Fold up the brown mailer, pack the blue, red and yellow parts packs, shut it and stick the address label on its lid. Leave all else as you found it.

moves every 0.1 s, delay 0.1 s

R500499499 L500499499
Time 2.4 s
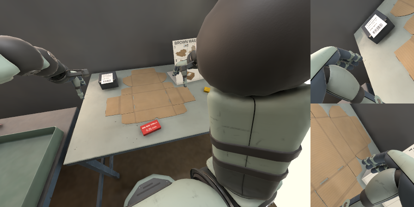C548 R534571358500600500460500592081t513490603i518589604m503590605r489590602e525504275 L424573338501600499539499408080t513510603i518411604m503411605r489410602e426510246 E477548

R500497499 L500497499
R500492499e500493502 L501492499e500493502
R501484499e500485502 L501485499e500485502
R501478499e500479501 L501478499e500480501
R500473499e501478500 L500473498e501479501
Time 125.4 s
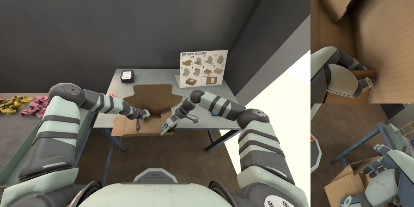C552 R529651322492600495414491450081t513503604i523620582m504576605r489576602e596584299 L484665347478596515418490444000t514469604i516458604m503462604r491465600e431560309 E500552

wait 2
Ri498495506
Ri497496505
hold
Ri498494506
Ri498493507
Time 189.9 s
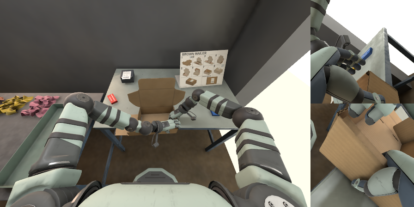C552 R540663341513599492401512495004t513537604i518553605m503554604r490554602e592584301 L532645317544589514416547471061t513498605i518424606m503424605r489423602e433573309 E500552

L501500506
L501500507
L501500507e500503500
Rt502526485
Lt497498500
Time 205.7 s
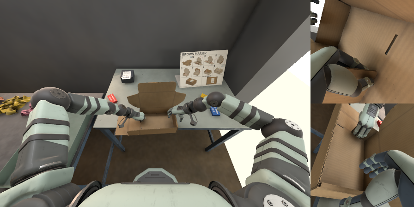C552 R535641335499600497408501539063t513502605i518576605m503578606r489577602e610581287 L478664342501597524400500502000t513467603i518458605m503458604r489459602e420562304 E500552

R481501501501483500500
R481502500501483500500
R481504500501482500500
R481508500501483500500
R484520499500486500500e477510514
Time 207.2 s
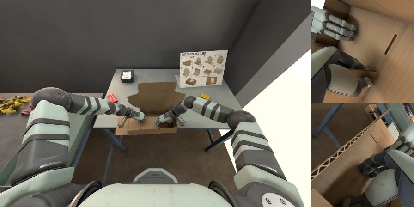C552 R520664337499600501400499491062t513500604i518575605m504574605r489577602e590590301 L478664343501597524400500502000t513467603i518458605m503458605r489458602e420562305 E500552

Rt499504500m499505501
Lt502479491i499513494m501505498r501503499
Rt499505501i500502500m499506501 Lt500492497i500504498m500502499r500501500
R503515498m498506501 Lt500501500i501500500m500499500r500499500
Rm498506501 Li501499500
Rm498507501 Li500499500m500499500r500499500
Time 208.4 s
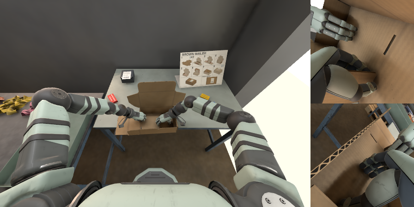C552 R520664337499600501400499491063t513501604i518577605m503576605r489577602e590590302 L477664343501597524400500501018t513478604i518448604m503447605r489446602e420562306 E500552

Li500480499m500491500r500491500
Rt497507501i499500500m498508502 Lt500503501i500486500
hold
Li500506502
Rt497507500i500499500 Li500510502
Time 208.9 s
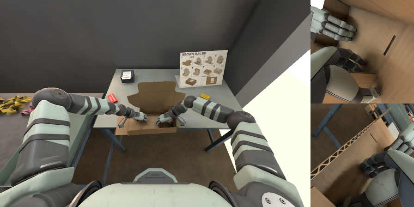C552 R520664337499600501400500491063t513501605i517577605m503576605r489577602e590590302 L477664343501597524400500501043t512486605i518425603m503436605r489436602e420562306 E500552

Lt500499500i500510502
Rt499505500i501498500m500502501 Lt500496499i500502500
Rt499508500i500495500m500499500 Lt501491499i500503500m501502500
Rt500506500i500497500 Lt501488498i500505500m501503500
Rt499506501 L499498499503504499500t500503500m500499500
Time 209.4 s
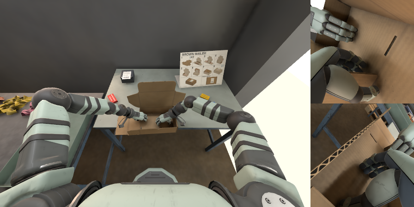C552 R520664337499600501400499491062t514500604i518575605m504575604r489577602e590591301 L478664343501597524400501502034t513480604i517431605m503437605r489436602e420562306 E500552

Rt499506501i500499501m500501501 L499495498506508497500i500507500
Rt499505501 L500492498508510495500i500503500
Ri500500501 L499492497508510495500i500501500
Rt499504500 L500492496507510495500i500499500
Ri500501500 L501493497506509495500
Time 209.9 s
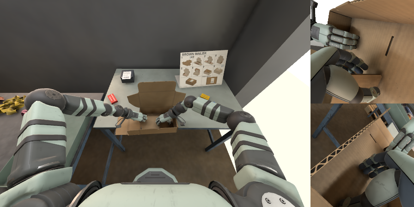C552 R520664337499600501400499491062t514500604i518575606m504574605r489577602e590591301 L478661342512593534402507517036t513485604i517437606m503436605r489436602e417562304 E500552

L509496498504506496500
L518499499
L523500502
L523500504
Rt499503501 L521500508
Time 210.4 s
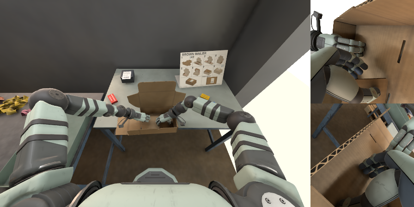C552 R520664337499600501400499491062t514500604i518575605m504575605r489577602e590591301 L485659341519591537403510524037t513486604i517436606m503436605r489436602e418562304 E500552

L519500511
L518500514
L516500516
L514500519e513508505
L510500519e510509504
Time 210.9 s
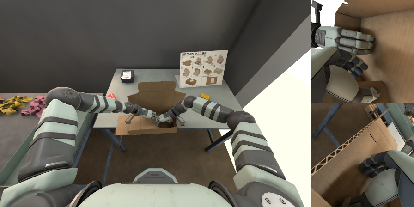C552 R520664337499600501400499491062t514500605i518575605m504574605r489577602e590590301 L495659348519591537403510524037t513486604i517436606m503436605r489436602e426564308 E500552

L506500512
Rt499504500
L500501501t498499501
hold
Lt498499500
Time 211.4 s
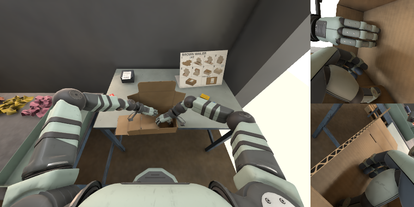C552 R520664337499600501400499491062t514500604i518575605m504574605r489577602e590591301 L497659352519591537403510524037t513485605i517436606m503436605r489436602e429567309 E500552

L498500499
L493500489
L486500479
Rt498503501 L479499477t500501500
L475496481
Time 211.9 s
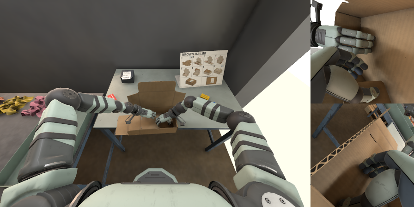C552 R520664337499600501400499491062t514500604i518575605m504575605r489577602e590591301 L493659346519591537403510524036t512484605i517436606m503436605r489436602e426565308 E500552

L474491487
L476484492
L482476496
Rt499505500 L488471499e486478487
Ri499500500 L491469501e488478487
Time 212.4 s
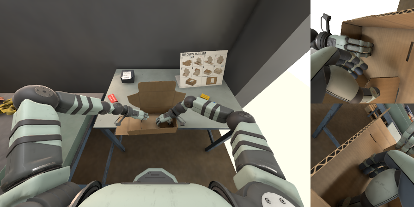C552 R520664337499600501400499491062t514500605i518575605m504574605r489577602e590591301 L481650341519591538403510524036t512485605i517436606m503436605r489436602e415557302 E500552

L493470502e491480488
L496481501
hold
Rt499504500i500501500
hold
hold
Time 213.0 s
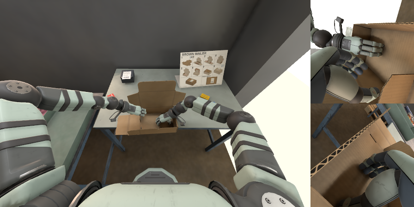C552 R520664337499600501400499491062t514500604i518575605m504575605r489577602e590591301 L479640341519591537403510524036t512485605i517436606m503436605r489436602e411548297 E500552

hold
L500501501
L499501502
hold
Rt499503501
L500501500
hold
L499500497499496499500t501504500i500497500m500497501r500496500
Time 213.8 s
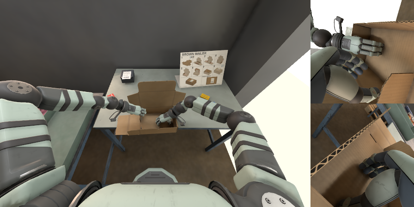C552 R520664337499600501400499491062t514500604i518575605m504574605r489577602e590590301 L478640342519591537403510524036t512485605i517436606m503436605r489436602e411548297 E500552

Rm499502501 L496499491497490496500t501506500i500494500m500495501r500494500
L492497486495486493500m500495500
L491497484495484492500
L491497485495484492500
L492498485495484492500
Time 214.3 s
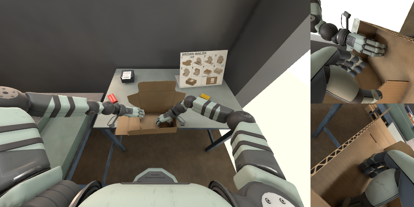C552 R520664337499600501400499491062t514500604i518575605m504574605r489577602e590590301 L476639336519592535402519505047t513490605i517430606m503431605r489430602e404550292 E500552

L492498485495484492500
L493498484495484492500
L494498485495484492500
L494499485495484493500
L496500485495484493500
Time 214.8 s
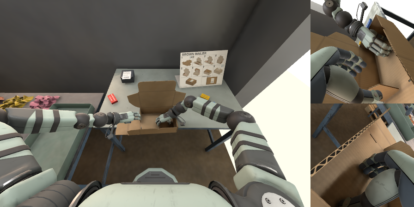C552 R520664337499600501400499491062t514500604i518575605m504574605r489577602e590590302 L472638328523592533409532474048t513491605i517430605m503430605r489430602e393554282 E500552

L498501485495484492500
L500502485495484492500
L501502485495484492500
L502502485495484492500
L502502485495485492500
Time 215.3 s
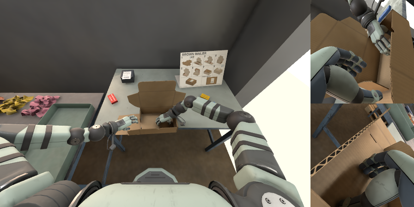C552 R520664337499600501400499491062t514500604i518575605m504574605r489577602e590590302 L470638320526591532426540445048t513491605i517430605m503430605r489430602e386561274 E500552

L502510489496488494500
L501524495
L501535499
L501539501
L498530507500500500500
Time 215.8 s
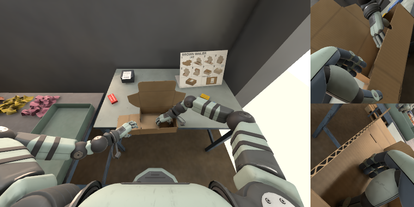C552 R520664337499600501400499491062t514500604i518575605m504574605r489577602e590591302 L471647315528591531440542432048t513491605i517430605m503430605r489430602e387572277 E500552

L494515519e504503506
L494504528
L498500532
L506499531
L513499530t499500500
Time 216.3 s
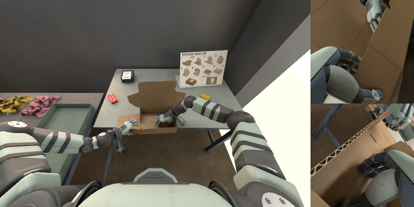C552 R520664337499600501400499491062t514499604i518575605m504574605r489577602e590591302 L469655325528591531440542432049t514491605i517430606m503430605r489430602e391575283 E500552

L519500526498501499500t498499500
L524501522494503498500
L528501515490506497500t498498500
L530501510488508496500
L531502502487509495500
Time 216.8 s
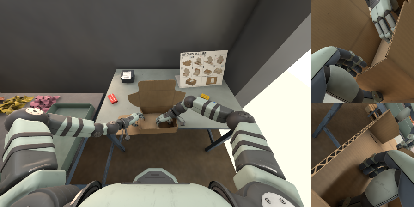C552 R520664337499600501400499491062t514499604i518575605m504574605r489577602e590591302 L479655336532592522438538432050t512493605i518430606m503430605r489430602e401572294 E500552

L531501495487509496500t500497500
L528501487490508497500
L524501481495504498500e509504506
L516501481t502497500e503506502
L507500490499500500500
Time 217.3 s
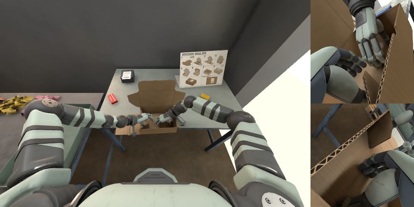C552 R520664337499600501400499491062t514500604i518575605m504574605r489577602e590590301 L494656331540592500431530434048t511491605i517430605m503430605r489430602e410570300 E500552

hold
Lt502500500
hold
Lt502501500
L497499505
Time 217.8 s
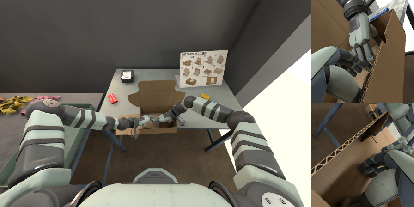C552 R520664337499600501400499491062t514500604i518575605m504574605r489577602e590590301 L496656329540592500431530434046t512489604i517430605m503430605r489430602e411571301 E500552

L489496514501499501500t502501500
L483489518503498501500
L482482516505497501500t501502500
L484477510505496502500
L486474506505496502500t500501500
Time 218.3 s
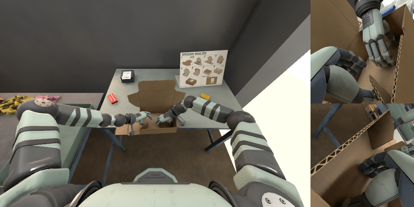C552 R520664337499600501400499491062t514500604i518575605m504574605r489577602e590590301 L490651335539592504432532434048t514491604i517430605m503430605r489430602e407567298 E500552

L488472503505496502500t499500500
L489471502506496502500
L491477502504497502500
L495489501
L499498501500500500500
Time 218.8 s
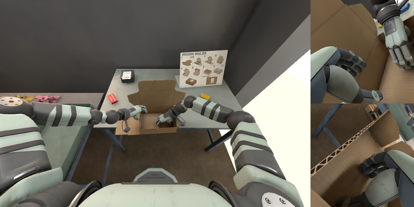C552 R520664337499600501400499491062t514500604i518575605m504574605r489577602e590591302 L484637337535592516436536432048t513491604i517430605m503430605r489430602e401557292 E500552

hold
hold
hold
hold
L486503491506495498500t500503500i500496500m500496500r500496500e481514484
L471505482511491497500t500507500i500493500m500493500r500493500e467527468
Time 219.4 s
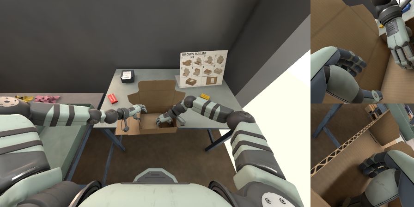C552 R520664337499600501400499491062t514500604i518575605m504574605r489577602e590591301 L483636337535592516436536432048t513491604i517430605m503430605r489430602e400557291 E500552

L463506477513489496500t500510500i500490500m500490500r500490500
L464507478514489496500t500511500i500490500m500489500r500489500
L467508478513488496500t500511499i500490499m500489500r500489500
L470510477513488496500t500510499m500490500
L476513475511487497500i500494499r500494500
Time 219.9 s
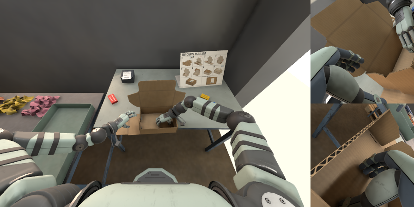C552 R520664337499600501400499491062t514499604i518575605m504574605r489577602e590591302 L466639327535583543452555432075t513504604i518417605m503417605r489416603e385573272 E500552

L482516475509485498500
L490516478506487499500
L496515482504489499500
L499514485502490499500e510537495
L500514485502490499500e505538477
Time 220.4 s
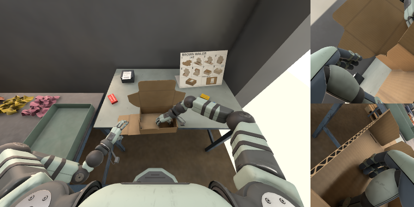C552 R520664337499600501400499491062t514499604i518575605m504574605r489577602e590591302 L457646316526575561471566431080t513511603i518411604m503410605r489410603e387591270 E500552

L499513485502490499500e502536465
L499513485502491500500e504533461
L499513485501491500500e506530460
L500515485502490500500e510530458
L500518484502489499500e516532455
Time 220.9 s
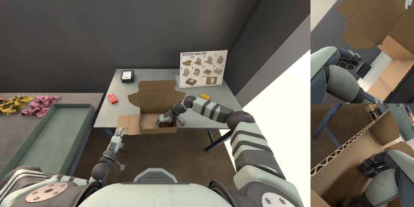C552 R520664337499600501400499491062t514499604i518575605m504574605r489577602e590591302 L456653308515573567483569429080t513511603i518411604m503410605r489410603e389609253 E500552

L499520483502487499500e522531453
L500527486503485499500e531533454
L501536491504484500500e542536457
L503543499505483501500e552536464
L505547508505484501500e561534472
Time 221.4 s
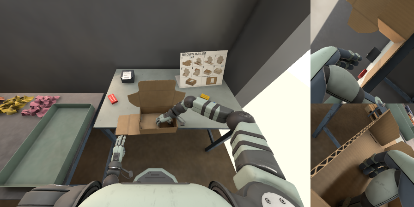C552 R520664337499600501400499491062t514500604i518575605m504574605r489577602e590591302 L455666301499569573501573432080t513511603i518411604m503410605r489410603e403626230 E500552

L505550513505484500500e570530480
L504551514504484500500e577526488
L504537509502489501500e558516496
L502517503500495501500
hold
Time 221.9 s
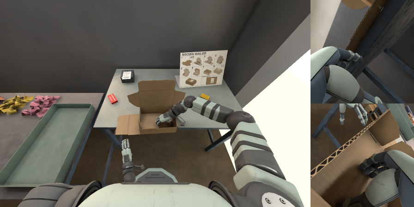C552 R519664337499600501400499491062t514500605i518575605m504574605r489577602e589591302 L456689305477562575518579441080t513511603i518411604m503410605r489410603e437641220 E500552

hold
hold
hold
Lt500501500i500498500
Lt500507497i500492496m500495497r500497498
L500501501t500514493i500486492m500489494r500493496
